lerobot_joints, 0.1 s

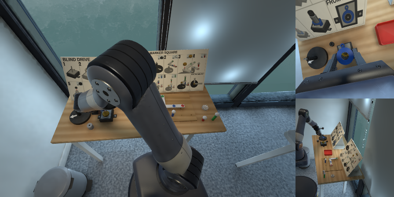R joints -47 35 95 -40 39 -94, 458 292 134, 49 -7 -87, -17 -98 -1, 51. Torso joints 461. Head -14 52. Camera 13 136 719, 60 -15 -79, -24 -97 0
{"j1.pos": -46.7, "j2.pos": 35.4, "j3.pos": 95.1, "j4.pos": -40.2, "j5.pos": 38.9, "j6.pos": -93.5, "grip.pos": 46, "t1.pos": 461.0, "pan.pos": -14.1, "tilt.pos": 52.0}

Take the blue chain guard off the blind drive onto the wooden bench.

{"j1.pos": -49.8, "j2.pos": 35.7, "j3.pos": 100.8, "j4.pos": -45.4, "j5.pos": 36.0, "j6.pos": -84.5, "grip.pos": 40, "t1.pos": 460.9, "pan.pos": -14.0, "tilt.pos": 52.0}
